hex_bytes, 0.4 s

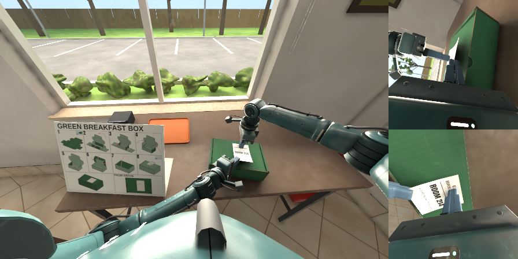R 227 475 413, 0 100 0, 17 0 99, 0. L 182 471 326, 71 21 67, -4 97 -25, 0. Base. Head 5 42. Camera 570, 0 67 74, 100 0 0

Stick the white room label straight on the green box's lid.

804807847800800800FFF800800800800800800FFF800800800800800
